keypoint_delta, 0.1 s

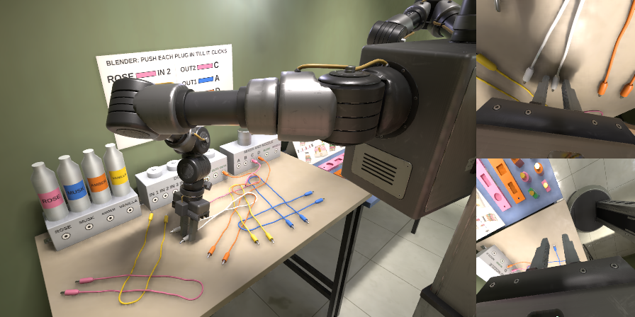R 421 342 896, 0 100 0, 46 0 -89, 26. L -162 572 636, -15 97 -20, 77 -1 -64, 26. Camera 590, -1 45 89, 100 2 0

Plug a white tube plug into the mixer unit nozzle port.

R501500500 L500503500499500501499500501
